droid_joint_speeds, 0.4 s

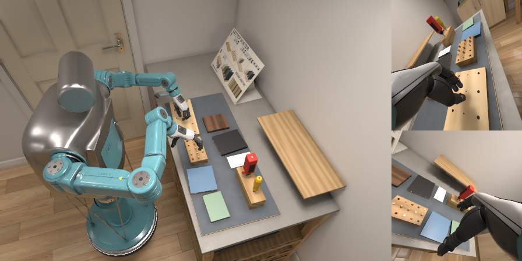R joints 104 16 -89 111 -119 94 -86, 462 1 257, 0 0 -100, 100 0 0, 96, tips 15 -12 123, 21 106 124, 4 106 125. L joints 4 51 3 118 65 -72 -18, 415 328 83, -1 1 -100, -79 62 1, 15, tips 15 -32 125, 23 -62 125, 6 -62 125. Torso joints 325. Base. Camera 529 -694 1219, -2 63 -78, 100 4 0

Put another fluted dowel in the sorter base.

[0.00, 0.00, 0.00, 0.00, 0.00, 0.00, 0.00, 0.00, 0.000, 0.000, 0.000, 0.000, 0.000, 0.000, 0.000, 0.000, 0.000, 0.71, -0.41, -0.73, -0.04, -0.52, -0.24, 0.46, 0.85, 0.000, 0.000, 0.000, 0.000, 0.000, 0.000, 0.000, 0.000, 0.000, 0.000, 0.000, 0.000, 0.000]
